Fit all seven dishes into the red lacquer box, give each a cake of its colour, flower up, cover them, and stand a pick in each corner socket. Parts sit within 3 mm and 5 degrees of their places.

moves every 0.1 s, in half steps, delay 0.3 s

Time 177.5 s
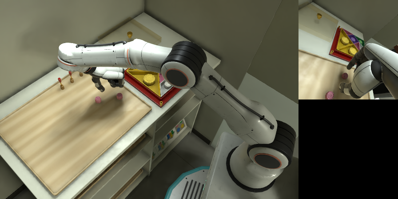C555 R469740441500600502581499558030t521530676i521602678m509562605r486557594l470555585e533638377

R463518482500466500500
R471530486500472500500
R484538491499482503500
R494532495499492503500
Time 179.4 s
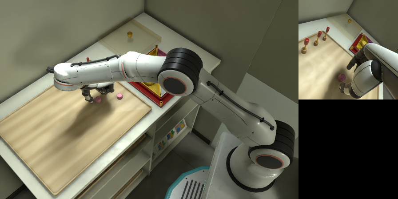C555 R457750435500600501556500583029t521531676i521602678m509562605r486557594l470555585e530639372

Rt500501500i500498500m500500501r500499500l500501500
R502498499m500500501r500499500l501500500
Rt500503500i500496500m500500499r500500498l500500499
Rt500501500i500499500m500501500r500501500l500499500
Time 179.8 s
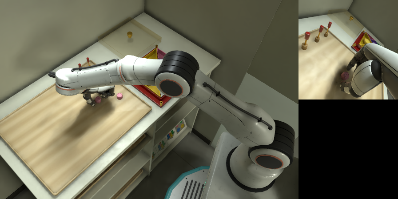C555 R457756435500600501557500583024t521535676i521598678m509562605r486557594l470555584e529642373

Rt500501500i500498500
Ri500499500l501500501
Rt500503500i500495500
hold
Rt500504500i500495500
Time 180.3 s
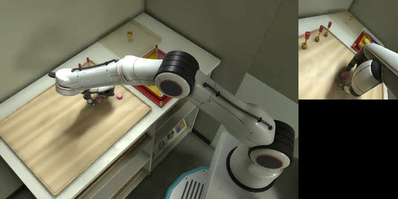C555 R457756435500600501556500583020t522537676i522595678m509562605r486557593l470555584e529642373

Rt499503500i500495500
Rt499503500i500495500
Rt500503500i501495500
Rt501500500i500498499
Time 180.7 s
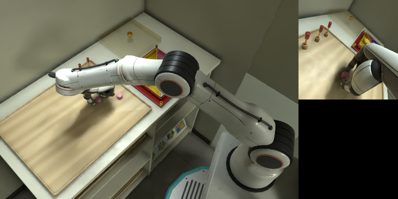C555 R457755435500600501556500583014t522541676i522589678m509562605r486557594l470555585e529642373

Rt501504499i501495498m500500498r500500498l500500498
Rt501508498i501492497m500499495r500500496l500500496
Rt500510498i501492498r500500496l501500496
Ri501492498m500500495r500500496l501501496
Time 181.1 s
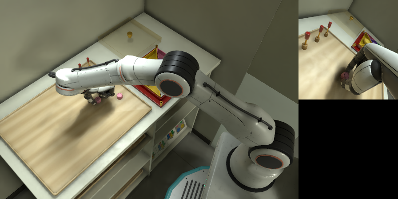C555 R457755435500600501556500583011t522542676i522586678m509562605r486557594l470555585e529642373

Rm500500495r500500496l501501496
Ri501491498r500501496
Rt501509498m500500496r500501496l500501497
R503486501m500500496r500501496l500501497
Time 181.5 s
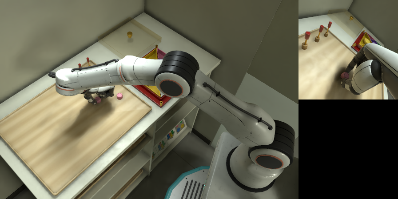C555 R457756435500600501556500583008t521544676i522585678m509562599r486557588l470556579e529642373

R503462501
R518442509498502501500m500500496r499501496l500501497
R545436522497508502500
R573448535494514502500m500501497r499502498l500501498
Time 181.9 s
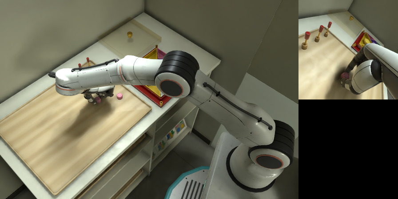C555 R458754435500600501556499583007t522545676i522584678m510562594r486558583l470557575e530640372

R590466542494518502500
R598484546494520502500
R602494549494520502500m499501499r500502499l500501500
R601498547492520503500
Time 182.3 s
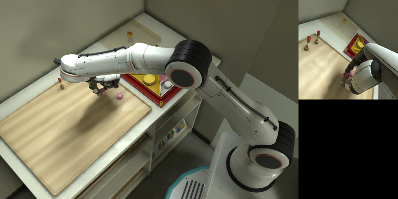C555 R468742440498600498562503578007t522545676i522584678m510563590r486559580l469559573e539629375

R601498547492520503500
R601496547494520502500
R600498545494520502500
R601498547495520503500
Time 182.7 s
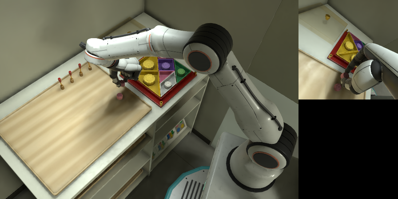C555 R490741451494600493573509568008t522545676i522584678m509564589r486561580l468560572e550622381

R601498547495520503500
R598500544495520503500
R596504543497520502500
R581508536497516502500
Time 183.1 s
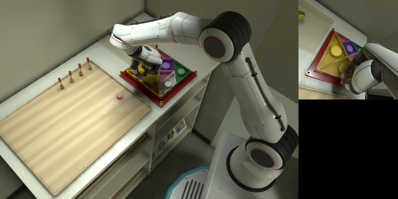C555 R511741461489599490582514556008t522545676i522584678m509564589r486561579l468560572e560618386

R557516526498510501500
R535514515500506500500
R514506503
hold
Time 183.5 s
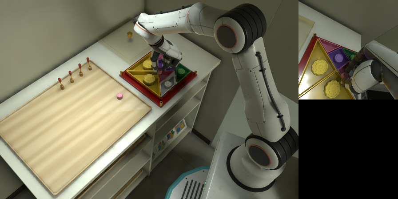C555 R528742470485598488587519545008t522545676i522584678m509564589r486561579l468560572e566617390

R499498498
hold
R501502497502502499500
R501506494505502497500
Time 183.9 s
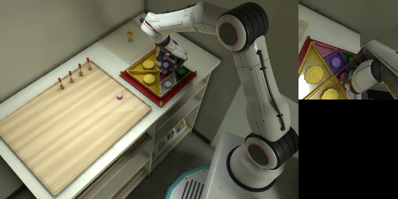C555 R533744472485598488589519542008t522545676i522584678m509564589r486561579l468560572e567617392

R501510494508500497500
R501512494506500498500
R502512496503502498500
R502512499
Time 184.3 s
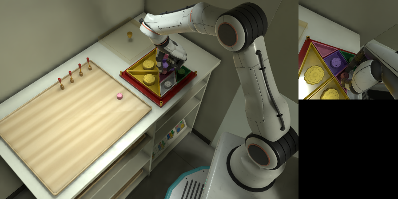C555 R533745471486598490589517542008t522545676i522584678m509564589r486561579l468560572e566617392

R502508499
hold
hold
hold
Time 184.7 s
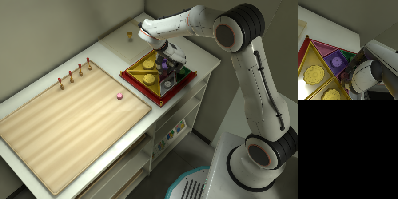C555 R533748471487599493590515542008t522545676i522584678m509564589r486561580l468560572e565618392

hold
R501498497
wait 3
Rt500505499i500496499
Rt500499500i500499500
Ri500501500
Rt500498500i500501500
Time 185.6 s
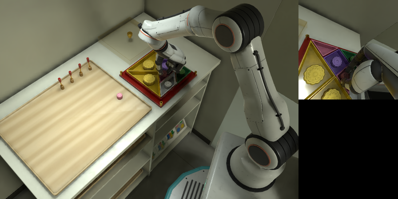C555 R533749471487599493590515542008t522545676i522584678m509564589r486561579l468560572e565618392

Rt500498500i500502500
Rt500498500i499503500
Rt500497500i499504500
Rt500498500m500500501r500500501l500500501
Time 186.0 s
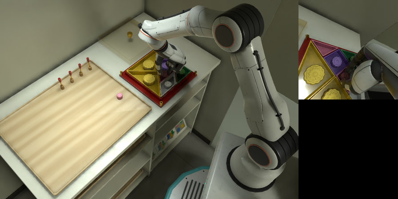C555 R533749471487599493590515542012t521542676i522586678m509564589r486561579l468560572e565618392

Rt501500500i500504500m500500503r500500504l500500504
Rt500501500m500498510r500497508l501497507
R501498497
Rr500497504l501498504
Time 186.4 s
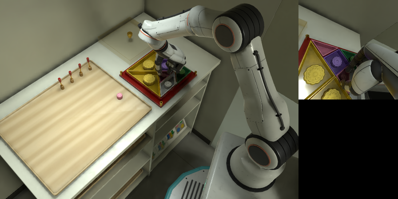C555 R533749471487599493590515542016t521540676i522590678m509564590r486561581l468560574e565618392

Rm500500503r500499502
R502498499i499500499
hold
Rt500501500i500499500m500500506r500499505l501499504
Rt500505499i500495499m500500504r500500504l501499503
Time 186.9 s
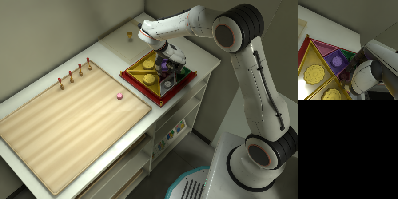C555 R533749471487599493590515542016t521540676i522592678m509562599r486558588l469557580e565618392

Rt501508498i501491498m500500498r500501498l501500499
Rt501509498i501491498r500500496l501501496
Rm500500495r500500496
Rt499494502i499506502m499500505r500499505l500499504
R502490499t499497501i499503501m499500505r500500504l500499504
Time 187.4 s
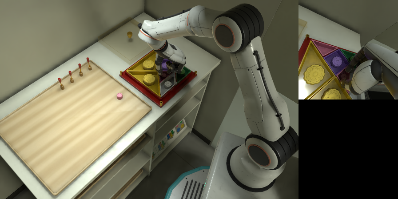C555 R533749471487599493590515542009t522545676i522588677m509562603r486558591l470556583e565618392

R502478499t499494502i499505502m500500503r500500503
R501470497m500501502r500500502l500500501
R501470497
R502476499
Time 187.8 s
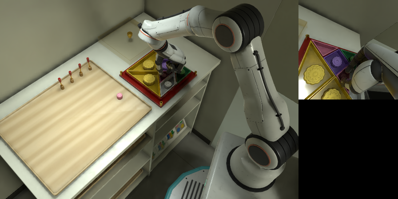C555 R533748471487599493590515542008t522545676i522588677m509561603r486557592l470555583e565618392

R502488499m499500501
Rl501500500
hold
Ri501500500
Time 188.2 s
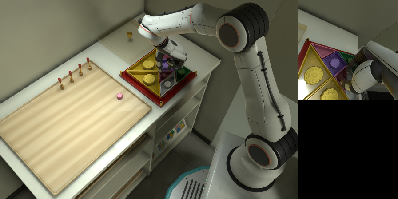C555 R533742471487599493590515542012t521542677i522590678m509562605r486557594l469555584e567616390

R494490495500496500500t500496500i500505500
R478476486502492499500t500491500i500510500
R456470472503484498500t500489500i500512500m499500500
R433476459504474495500
R416486449505466494500
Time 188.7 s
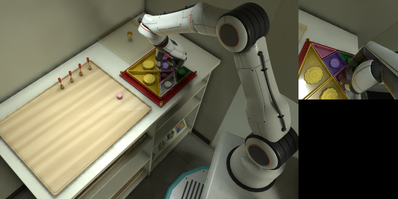C555 R532741470488599492589515544015t521540677i523592678m508562606r486557594l470555584e567615388

R409494446505464494500t500498500
R409496446505466497500
R409498446505466497500
R412502447506464498500
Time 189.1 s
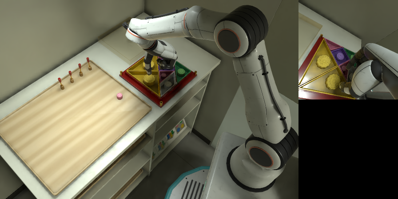C555 R516737461493600494578509562030t521531677i523602678m507562606r486557594l470555584e561614381

R412508447506464498500
R416518449506468498500
R425534455504470499500
R444546466503478501500
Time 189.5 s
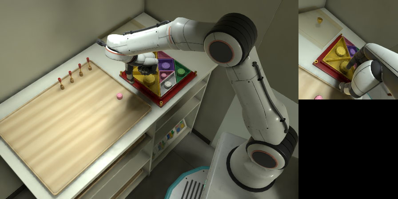C555 R496737450498600497559503580030t521530677i523602678m507562606r486557594l470555584e554615374

R470548482502488503500
R491536494
R502516499
hold
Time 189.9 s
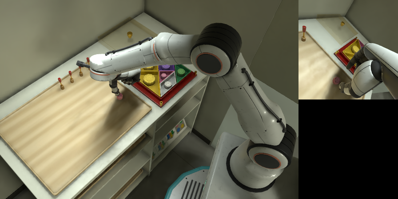C555 R481745441501600501543499590031t521530677i523602678m507562606r486557594l470555584e546620372

hold
R503498501500500500500
R503502501t500505500i499497500m501500500
R504514502t500507500i499495500
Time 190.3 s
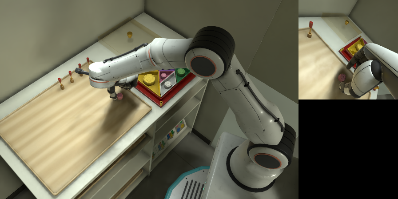C555 R481748440499600501542499591031t521530677i523602678m507562606r486557594l470555584e546621372

R504528502i499495500
R503532501t501503499i500496499m500500499r500500499
R503526501t501507498i501493498m500500497r500501497l500500498
R503512501500500500500t500501500i499498500m499500500r499500500l500500501
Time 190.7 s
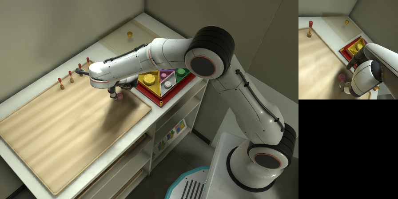C555 R481751441499600501542499591024t521536677i522599679m508562606r486557594l470555584e544623373

R502504499t500499501m500500501r500500501l500500501
hold
hold
Rt500503500i500496500
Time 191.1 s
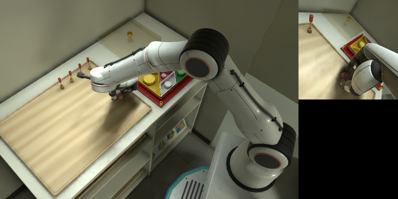C555 R481756441500600501542499591017t522540676i522595678m508562604r486557593l470555584e543624374

Rt500506500i501494500
Rt500506500i501494500
Rt500505500i501494500
Rt500505500i500494500
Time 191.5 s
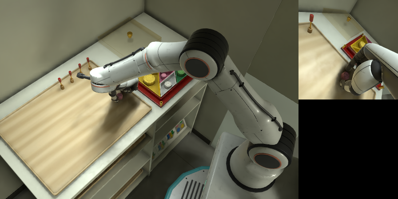C555 R481756441500600501542499591015t522541677i522593679m509562605r486557594l470555585e543624374

Rt500501499i500498499
Rt500504498i500495498m500500499r500500499l500500499
Rt500508497i500492497m500500496r500500496l501500496
Rt501511497i501490497
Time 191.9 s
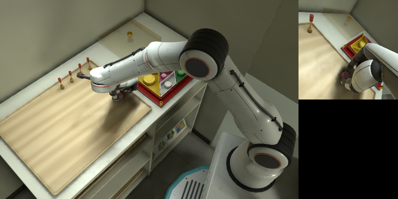C555 R481756441500600501542499591010t522544677i523589679m509562605r486557594l470555585e543624374

Rm500500495r500500496l501501496
Rm500500495r500500496l501501496
Rt501509498r500500496
Ri500492498m500500496r500501496l500501497
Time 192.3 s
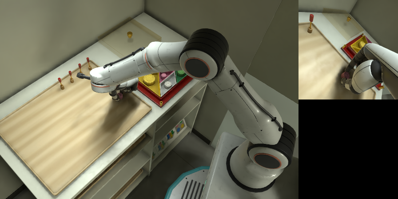C555 R481756441500600501542499591008t521545676i523587678m509562602r486557590l470555581e543624374

R503494501m500500496r499501496l500501497
R503476501
R505454504498498501500m500500496r499501496l500501497
R519440524496490501500
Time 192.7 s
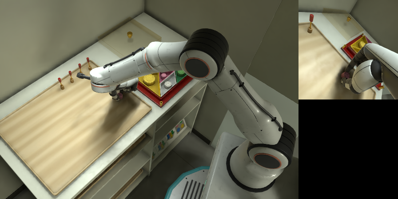C555 R481756441500600501542499591006t521547676i522586678m509563596r486557585l470557577e543624374

R538438547496482501500m500501496l500501498
R553456566493474500500m500501497r500502498l500501499
R562476576493470500500
R567488583493468500500
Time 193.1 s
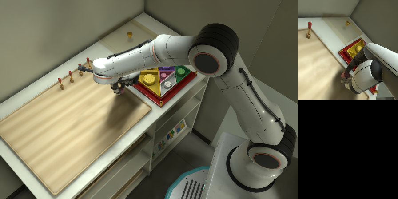C555 R485744446499600499535501594007t521547676i522586678m509563591r486558581l469558573e551617374

R564494582493468500500
R564496582494468499500
R564496582496468501500
R564496582496468501500
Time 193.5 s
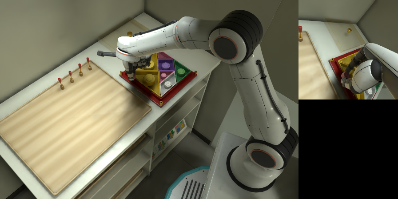C555 R498741463502600492512508599007t521547676i522586678m509564589r486560580l469559573e562613380

R566498581494468499500
R562500579494468499500
R558498577497470499500
R559502574496470498500
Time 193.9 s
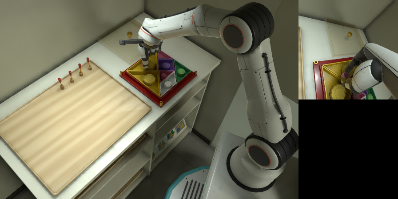C555 R511741479505599488490512599007t521547676i522586678m509564589r486560580l469559573e568613386

R559504574496470498500
R547512557497476499500
R532516539500484500500
R515512519
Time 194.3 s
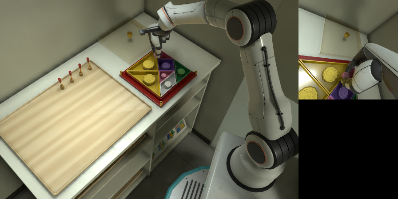C555 R525742497512598485465518592007t521547676i522586678m509564589r486560580l469559573e575619399

hold
R501498497
hold
hold
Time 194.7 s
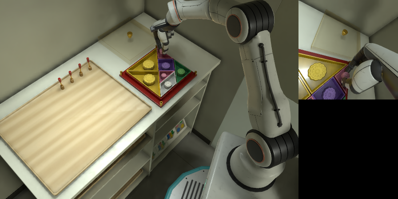C555 R530744503513598486458519589007t521547676i522586678m509564589r486560580l469559573e576622404

hold
R502500496498504504500
R505506497497506507500
R507510495497508507500
R504512495497508507500
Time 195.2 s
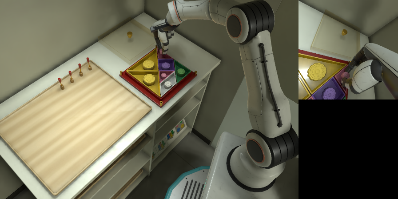C555 R530745503512598486459518589007t521547676i522586678m509564589r486560580l469559573e576622404

R502514496
R503514498
hold
R501500497
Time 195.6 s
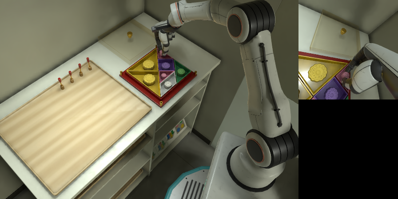C555 R530747503507598483463518591007t521547676i522586678m509564589r486560580l469559573e577623405

hold
hold
Rt500506498i501494498r500501499
Rt500502500i500498500
R501498497498500501500t500499500i500501500r500499500
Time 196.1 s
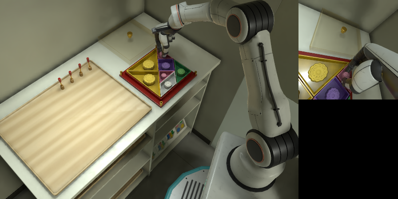C555 R530749503507598483463518591007t521547676i522586678m509564589r486560580l469559573e577624405

Ri500501500r500499500
Rt501498500i500502500
Rt500498500i499502500
Rt500497500i499502500
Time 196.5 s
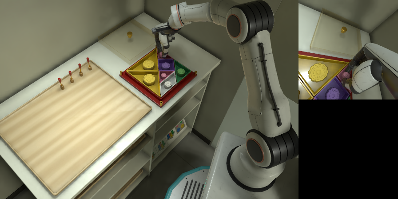C555 R530749502506598482463519591009t521545676i522587678m509564589r486560580l469559573e577624405

Rt500498500
Ri500502500m500498504r500499502l501498503
Ri500502500m500500506r500499505l501497504
Rt500499500m500499505l501496505
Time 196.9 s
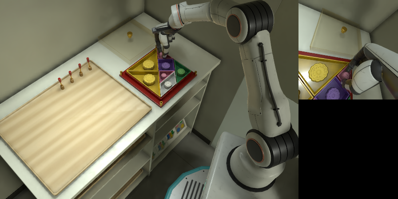C555 R530749502506598482463519591013t521542676i522590678m509564589r486559580l469559573e577624405

Rm500500503r500499503
Rm500500503r500499503l501500502
Rm500500503l501501502
Rm500500503r500500503
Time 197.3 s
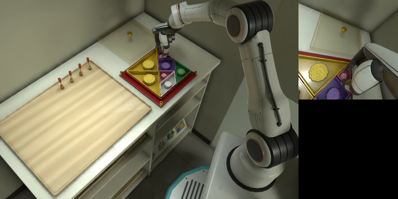C555 R530749502506598482463519591014t521542676i522592678m509562595r486558585l469555577e577624405

Rt501502501i500498500m500500509r500500507l500500506
Rt501502500i500497499m499500507l500500505
Rt501506499i501493499m500500502r499500501l500500501
Rt500501500i500499500m500500502r500500501l500500501
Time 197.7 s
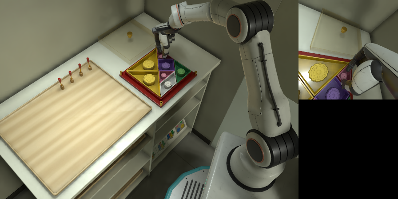C555 R530749502506598482463519591014t521541676i522592678m509562598r486557588l470556580e577624405

R502494499m500500502r500500501
R502484499
R502472499t500499500
R501466497
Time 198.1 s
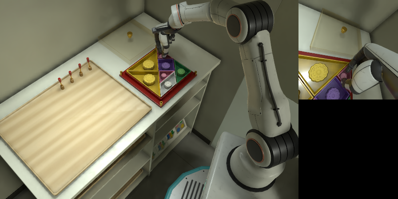C555 R530749502506598482463519591009t522545676i522588678m509561604r486557592l469555584e577624405

R501468497
R501482497
R501494497
hold
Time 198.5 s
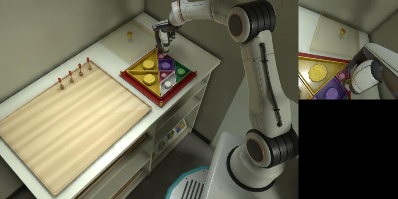C555 R530744503506598482463519591011t521543676i522589678m509562605r486557594l469555585e578621403

hold
Rt506502500i499505501m500500501
Rt538518496i498534501m499501521r500499507l501500502
Rt564544479i504576489m496543565r497512549l499501523
Rt563567456i511595468m493617561r490572576l489531557
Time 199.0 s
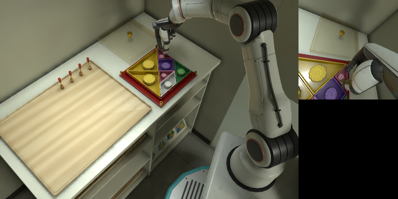C555 R530743502506598482463519591011t522543676i522590678m509562605r486557594l469555585e578621403

Rt528577441i513570464m495642517r488634543l476591551
Rt489564449i512536472m502602477r491623499l473609513
Rt484534472r500567474l483582478
Rt491509494i502500501m503507494r502517488l496531480
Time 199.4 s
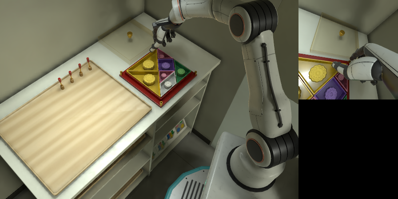C555 R530743502506598482463519591031t588585656i526666668m504609675r483573649l469558615e578621403

Rt501488509i491468527m500470519r502491506l499506494
Rt493469518i487421541m499403522r503435524l503471518
Rt476450516i489387530m501364475r508377494l516413515
Rt458440501i497405508m503394435r509382440l524392474
